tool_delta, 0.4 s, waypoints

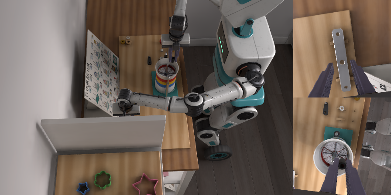R 162 1308 990, 1 100 1, 100 -1 5, 17. L -66 1505 728, 0 100 1, -100 0 -5, 41. Base. Camera 1569, 2 86 50, 100 -2 0

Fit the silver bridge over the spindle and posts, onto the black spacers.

R415476472501499500484 L500500501 B500500500
